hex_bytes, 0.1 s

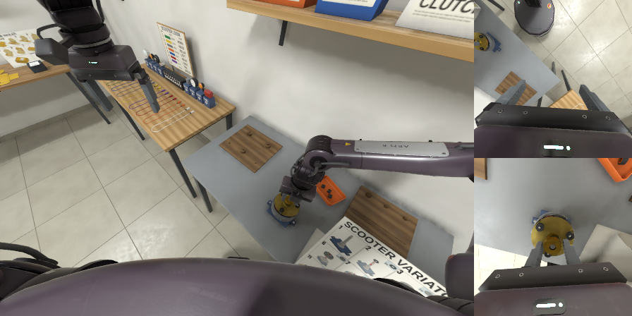R 211 600 249, 0 100 0, 92 0 -38, 40. L -258 229 334, 0 100 0, -100 0 5, 110. Base. Camera 758, 0 80 61, 100 0 0

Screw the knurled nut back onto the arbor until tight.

8008008008007FE55CA32800800800800800800000800800800
